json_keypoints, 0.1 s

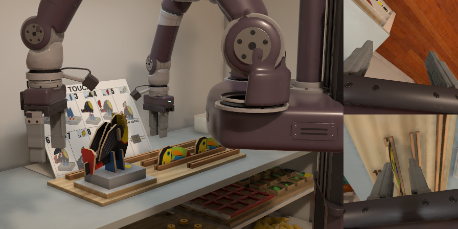R 346 -470 906, 0 0 -100, 82 -57 0, 30. L 452 173 1018, 0 0 -100, 0 100 0, 94. Base. Camera 73 1065 1267, 15 -97 -19, -99 -15 0
{"right": {"points": [346.7, -470.6, 1026.1, 326.0, -456.2, 906.2, 367.0, -484.5, 906.1]}, "left": {"points": [451.7, 172.6, 1137.7, 451.5, 230.0, 1017.9, 451.6, 116.0, 1017.5]}, "base": [0.0, 0.0, 0.000]}

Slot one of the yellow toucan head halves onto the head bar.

{"right": {"points": [344.9, -473.0, 1021.9, 324.2, -459.4, 901.9, 365.2, -487.7, 902.0]}, "left": {"points": [451.7, 173.1, 1137.5, 451.5, 230.3, 1017.7, 451.6, 116.3, 1017.4]}, "base": [0.1, 0.1, 0.000]}
